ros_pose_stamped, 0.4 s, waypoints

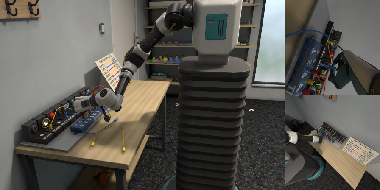R 148 -685 833, -62 -66 -42, 73 -68 0, 1, tips 17 35 106, 18 57 108, 7 45 63, -10 43 56, -22 42 51. Base. Camera 1144 -62 1307, -91 -24 -34, -24 97 -3
pose: {position: {x: 0.1479, y: -0.6845, z: 0.8330}, orientation: {x: 0.773, y: 0.336, z: -0.493, w: 0.213}}
gripper: {position: 0.0008}
thumb: {thumb_x: 0.0167, thumb_y: 0.0350, thumb_z: 0.1056}
index: {index_x: 0.0184, index_y: 0.0567, index_z: 0.1081}
middle: {middle_x: 0.0065, middle_y: 0.0450, middle_z: 0.0628}
ring: {ring_x: -0.0098, ring_y: 0.0429, ring_z: 0.0558}
little: {little_x: -0.0220, little_y: 0.0419, little_z: 0.0508}
base: {forward: 0.0000, left: 0.0000, turn_left: 0.000}

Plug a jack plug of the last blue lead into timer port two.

pose: {position: {x: 0.1496, y: -0.6829, z: 0.7990}, orientation: {x: 0.776, y: 0.333, z: -0.489, w: 0.217}}
gripper: {position: 0.0005}
thumb: {thumb_x: 0.0188, thumb_y: 0.0449, thumb_z: 0.1015}
index: {index_x: 0.0201, index_y: 0.0477, index_z: 0.1032}
middle: {middle_x: 0.0065, middle_y: 0.0450, middle_z: 0.0627}
ring: {ring_x: -0.0099, ring_y: 0.0431, ring_z: 0.0557}
little: {little_x: -0.0215, little_y: 0.0410, little_z: 0.0514}
base: {forward: 0.0000, left: 0.0000, turn_left: 0.001}
